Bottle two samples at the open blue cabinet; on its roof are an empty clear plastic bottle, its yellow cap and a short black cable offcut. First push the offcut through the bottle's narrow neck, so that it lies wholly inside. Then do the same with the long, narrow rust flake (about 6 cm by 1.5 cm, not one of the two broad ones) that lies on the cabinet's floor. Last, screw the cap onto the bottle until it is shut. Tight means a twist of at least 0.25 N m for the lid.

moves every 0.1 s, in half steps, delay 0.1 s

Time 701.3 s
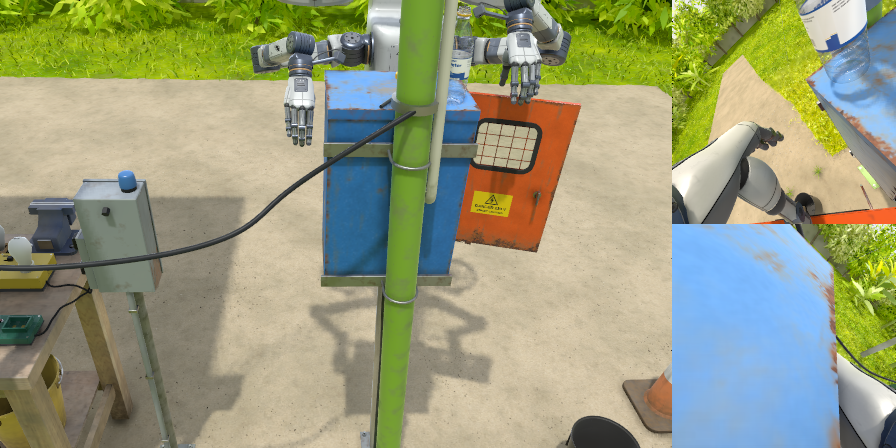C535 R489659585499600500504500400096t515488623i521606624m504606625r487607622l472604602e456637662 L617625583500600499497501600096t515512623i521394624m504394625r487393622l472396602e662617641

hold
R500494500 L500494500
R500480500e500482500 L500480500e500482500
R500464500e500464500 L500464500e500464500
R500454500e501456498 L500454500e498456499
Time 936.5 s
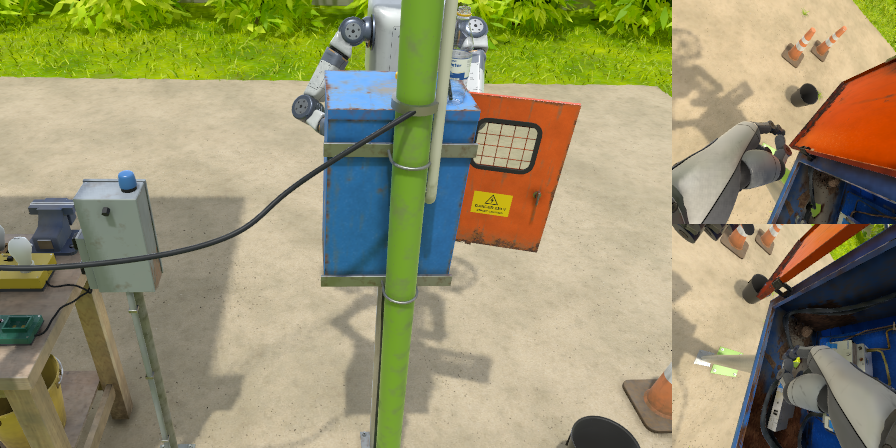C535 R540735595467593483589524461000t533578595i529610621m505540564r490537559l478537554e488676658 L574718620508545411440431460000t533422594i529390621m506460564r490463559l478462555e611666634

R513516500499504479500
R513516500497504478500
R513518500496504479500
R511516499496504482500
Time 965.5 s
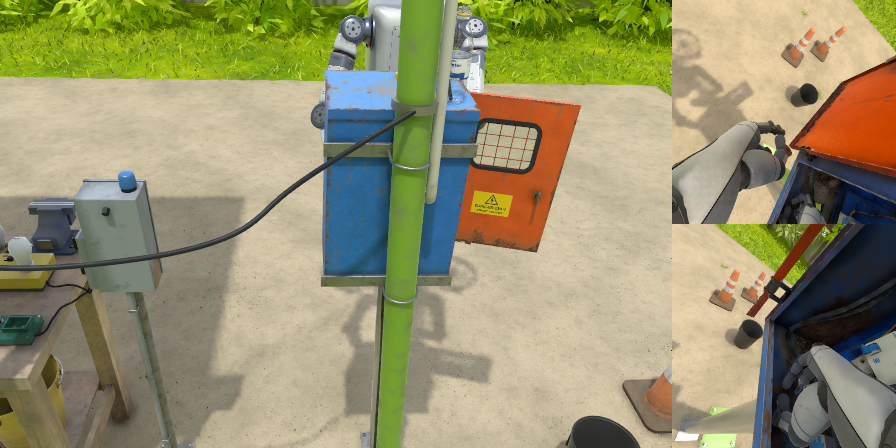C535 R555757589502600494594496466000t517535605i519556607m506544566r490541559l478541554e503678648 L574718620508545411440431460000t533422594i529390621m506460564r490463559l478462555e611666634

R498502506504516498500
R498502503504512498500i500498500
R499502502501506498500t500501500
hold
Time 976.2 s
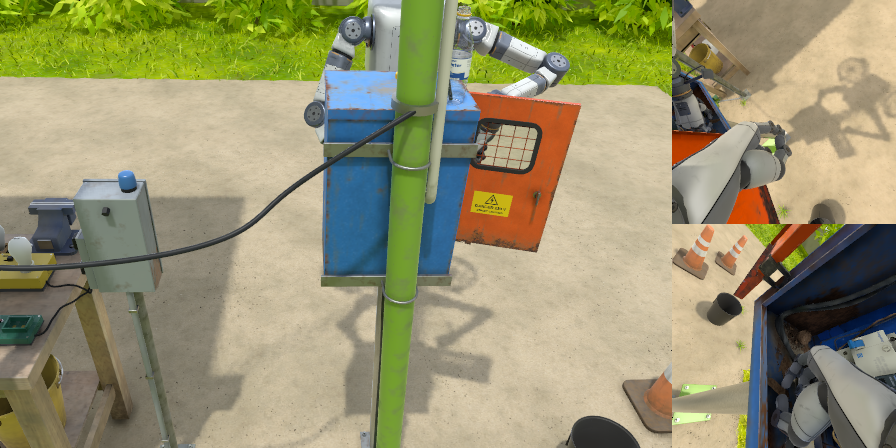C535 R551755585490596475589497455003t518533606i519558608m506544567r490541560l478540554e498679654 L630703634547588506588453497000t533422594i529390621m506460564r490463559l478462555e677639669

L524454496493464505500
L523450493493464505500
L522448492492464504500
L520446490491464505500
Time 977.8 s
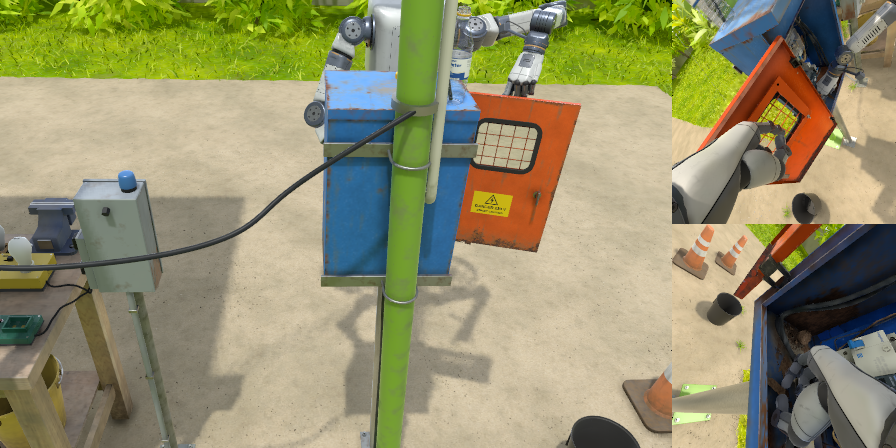C535 R551755585490596475589497455003t518533606i519558608m506544567r490541560l478540554e498679654 L637644626507600505550492586000t533422594i529390621m506460564r490463559l478462555e678608700

L484426495486472515500
L490456497491484508500
hold
hold
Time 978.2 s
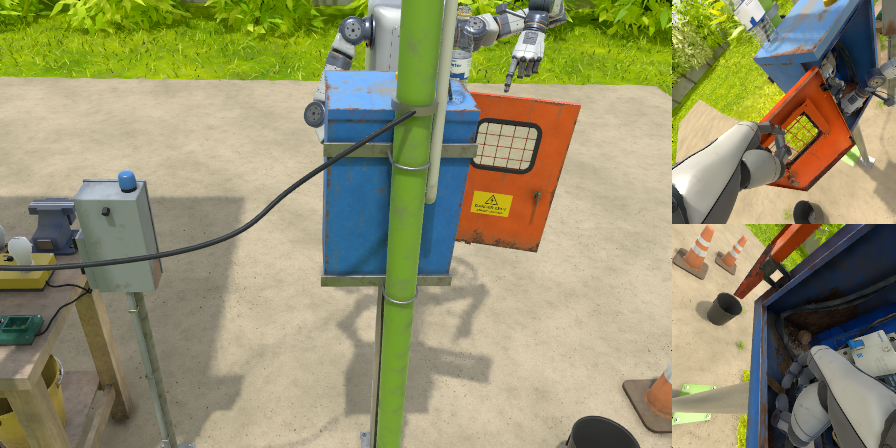C535 R551755585490596475589497455003t518533606i519558608m506544567r490541560l478540554e498679654 L635636625501600500541499591000t533422594i529390621m506460564r490463559l478462555e678608701

hold
hold
R502498501492508501500 L490480490495488509500
R502496501484516500500 L481462482490476520500
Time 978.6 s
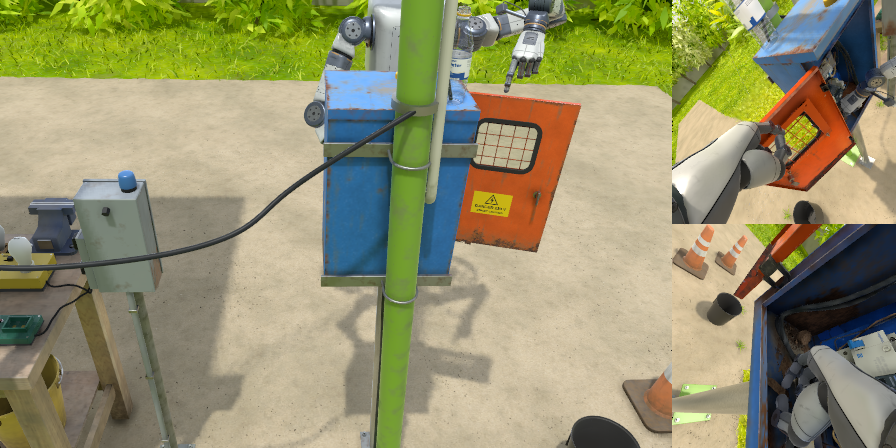C535 R551755585489595471587496451003t518533606i519558608m506544567r490541560l478540554e499680656 L633633623496600498535503593000t533422594i529390621m506460564r490463559l478462555e678608700

R503496500486516499500 L480464477490472523500
R501496498488514499500 L482472471490474523500
R501496498488512499500 L481482462490476525500
R500496500490512500500 L481486460491476528500
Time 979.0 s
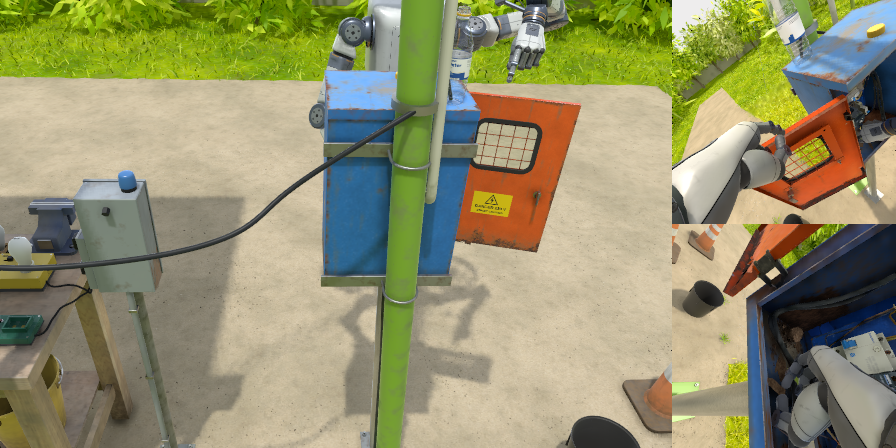C535 R552753584487592464582489443003t518533606i519558608m506544567r490541560l478540554e503684664 L628628616479597489515515598000t533422594i529390621m506460564r490463559l478462555e679609698

R502492501489512501500 L480486461492478529500
R502486501490510503500 L478486463492480529500
R502482501490506503500 L480484461493480532500
R503480500491504505500 L478480463493482532500
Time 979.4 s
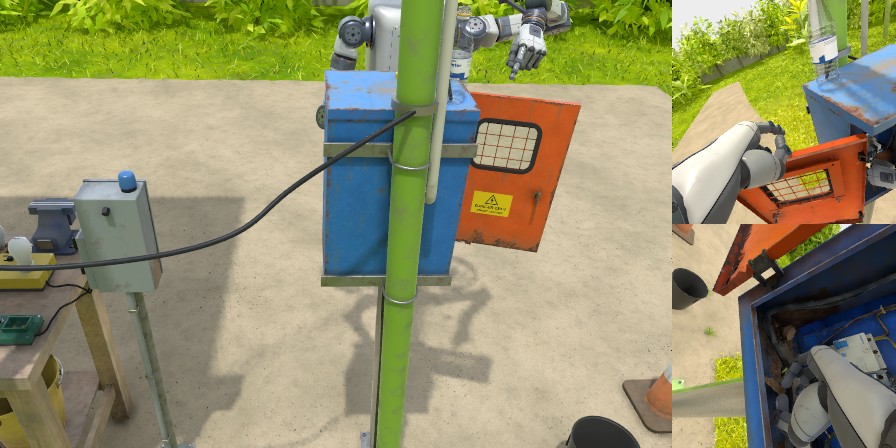C535 R552750584483589458578486440003t518533606i519558608m506544567r490541560l478540554e508687671 L623624607460589479495521598000t533422594i529390621m506460564r490463559l478462555e680611693

R503478502489506507500 L477478464493484532500
R503476505491506508500 L476476466493484532500
R501478508e505502519 L477474467493484532500
R498480509e491500511 L478472470491486534500
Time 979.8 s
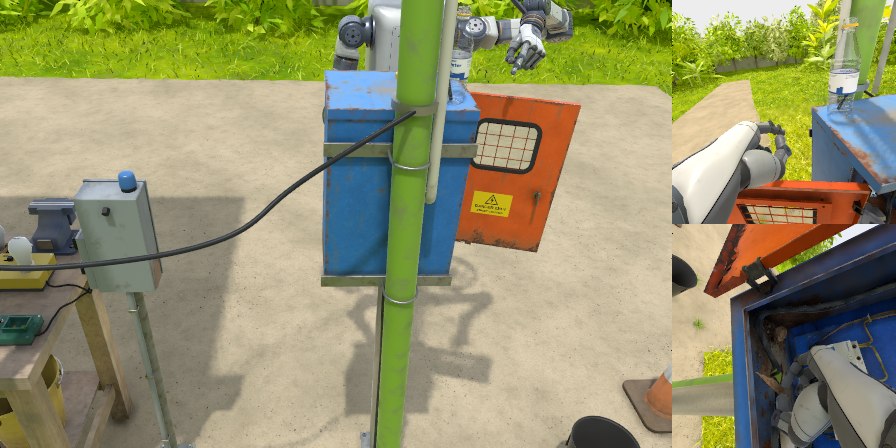C535 R553745585478586454577486438003t518533606i519558608m506544567r490541560l478540554e512688677 L618619601444577470481523595000t533422594i529390621m506460564r490463559l478462555e681616685

R495484509e490500510 L477470472493486535500
R497484510e488500509 L477470474494488533500
R497486513503500500500e487498507 L478468476493490535500
R496488512504500498500 L480468474494490536500
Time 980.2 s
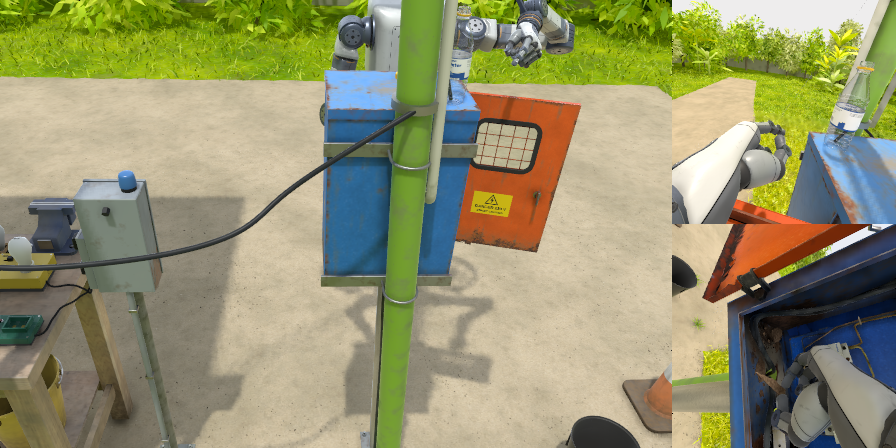C535 R552742588478586455577487438003t518533606i519558608m506544567r490541560l478540554e509688679 L612611594429559461467521592000t533422594i529390621m506460564r490463559l478462555e681622678

R495490513507500498500 L478470476494492536500
R493490515507500498500 L478472473493494535500e493524467
R493490515507500498500 L476476466490496535500e488528460
R493492515507498498500 L472480461486496535500
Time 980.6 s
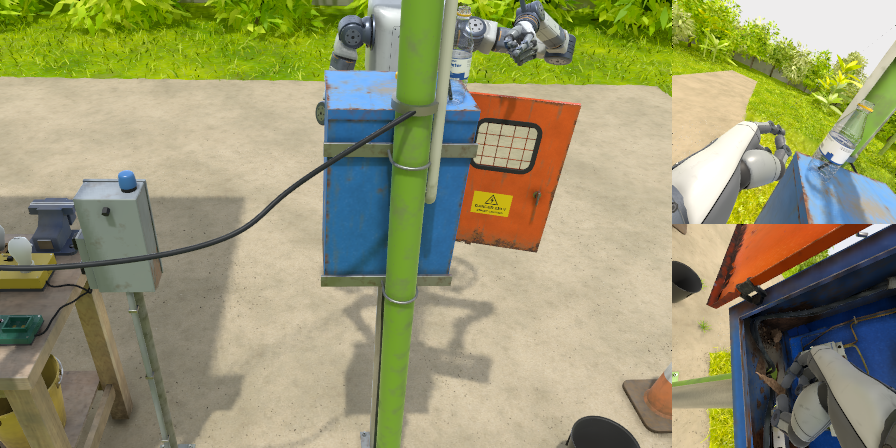C535 R551740591480589459577488437003t518533606i519558608m506544567r490541560l478540554e506687680 L607604588418535455458516589000t533422594i529390621m506460564r490463559l478462555e679629669

R493492515507498498500 L470490454483496532500
R495492513508500499500 L470498451483494532500
R496492512507500498500 L473504453483492532500
R495494509504498498500 L480504461484492530500
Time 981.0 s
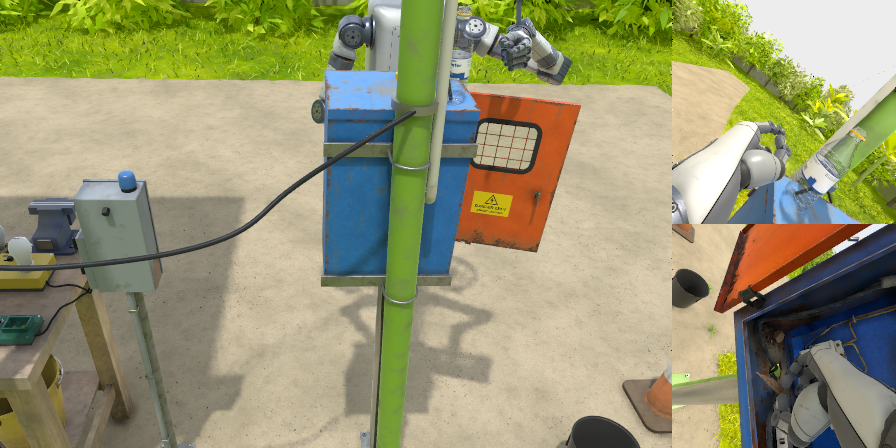C535 R549738595482591464577491437003t518533606i519558608m506544567r490541560l478540554e502686681 L599601576414505449450515585000t533422594i529390621m506460564r490463559l478462555e672642657

R498498506503500500500 L489502479491494518500
hold
R500498500
hold
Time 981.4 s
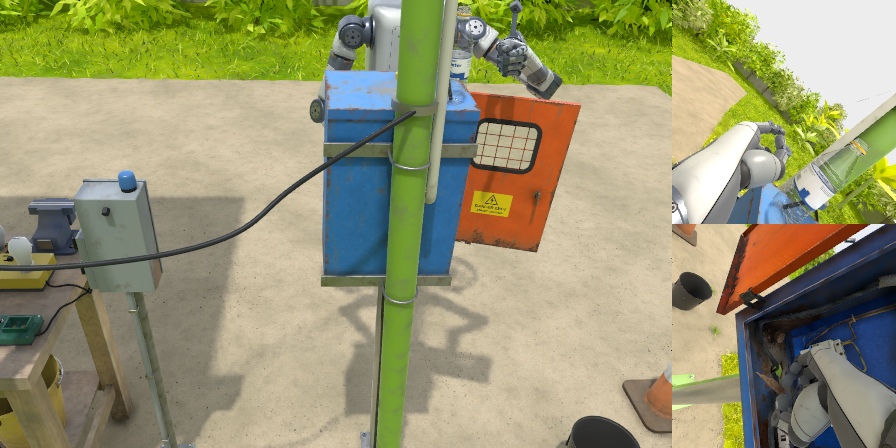C535 R549737595481592465577491437003t518533606i519558608m506544567r490541560l478540554e502686681 L599601575415499447448515584000t533422594i529390621m506460564r490463559l478462555e668648654

R497500500500498500500
R484500508503496502500
R469498517506492505500
R453496527511488509500
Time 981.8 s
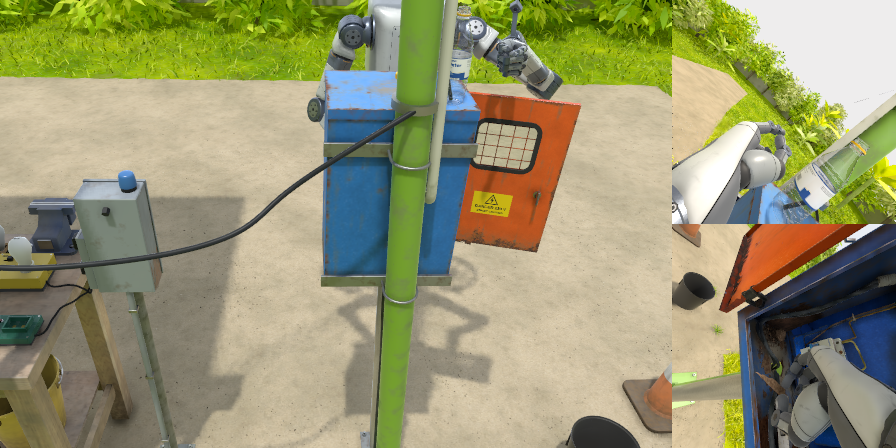C535 R544737598480592467580496440003t518533606i519558608m506544567r490541560l478540554e497684681 L599601575415499447447515584000t533422594i529390621m506460564r490463559l478462555e668648654

R443494534514486511500
R434494545520484513500
R430492554525482514500
R429490559526484515500
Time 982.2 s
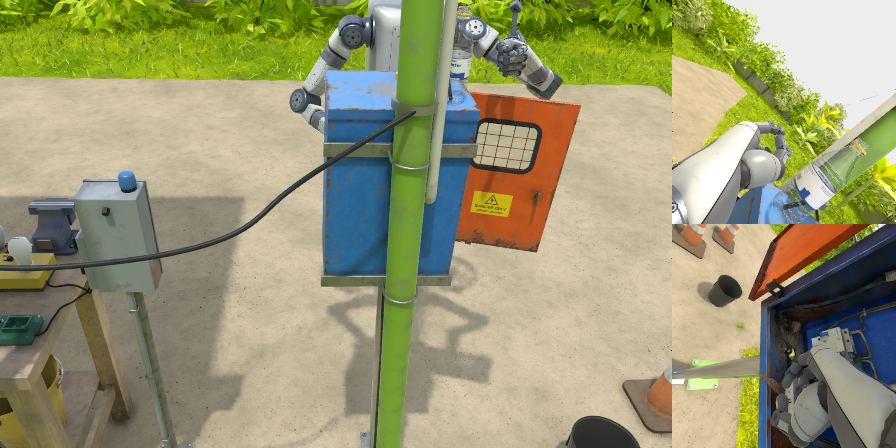C535 R529735609474594479586513451003t518533606i519558608m506544567r490541560l478540554e481676680 L599601575415499447448515584000t533422594i529390621m506460564r490463559l478462555e668648654

R431488563526486515500
R434484562526488515500t500502500i500496498m500500501
R434482562526490515500t500502499i500495497
R430478560525492517500t500503499m500500499r500501499l500500499e456444504
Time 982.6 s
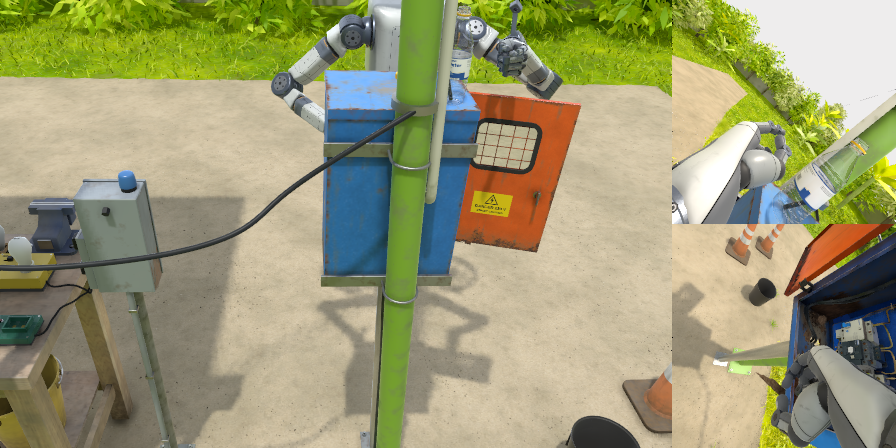C535 R515732622465594493588529462003t517533607i518557608m506544567r490541560l478540554e468663681 L599601575415499447448515584000t533422594i529390621m506460564r490463559l478462555e668648654

R429474551525496517500t500504498r499501498l500501499
R426470533519502518500i501496498m500500498l500501498
R419464513512506517500t500503499
R418460492505510517500t500503501i500498502m500499508r500498507l501498506
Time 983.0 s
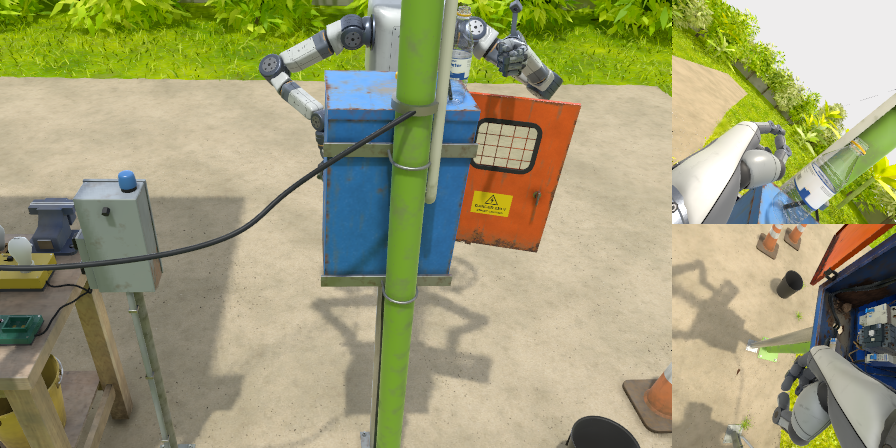C535 R498725630454588506583545467000t517537605i519553605m507544566r490542558l478541553e459649680 L599601575415499447448515584000t533422594i529390621m506460564r490463559l478462555e668648654

R421458471499512517500l501498507
R425456459493514515500t500503501i500498502
R430452453489514514500t500504500
R441454459490512513500t500502500i499500500r500500501
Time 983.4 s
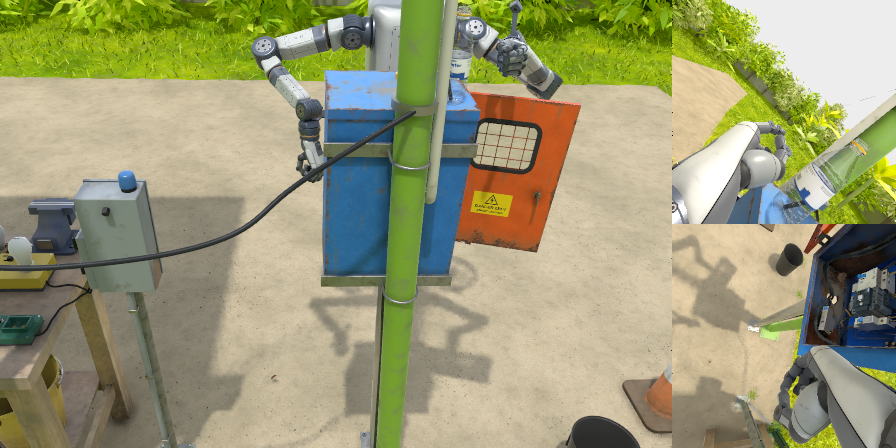C535 R480713621444582507572553455000t517540607i519552608m507543574r490540566l479539560e455636677 L599601575415499447447515584000t533422594i529390621m506460564r490463559l478462555e668648654

R470474477t500502498i500497498m500501500r500500499l500500499
R492494494m500500498r500501498l500500498
Rm500500497r500500497l500500497
Rm500500497r500500497
